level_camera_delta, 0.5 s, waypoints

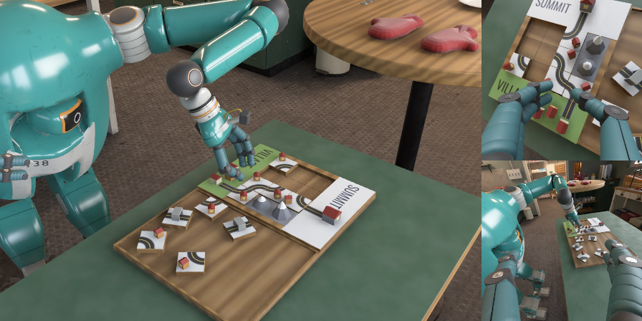R -370 404 640, 65 34 68, 71 5 -71, 126, tips 0 -75 146, 12 74 147, -12 74 147. L 7 605 881, 48 88 0, -31 17 -94, 27, tips 0 23 145, 12 -21 146, -12 -22 147. Base. Camera 679, 0 55 83, 100 -1 0

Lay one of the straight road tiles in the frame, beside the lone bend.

R500500499 L395505415499514503504t500502501i500497500m500499500 B500500500
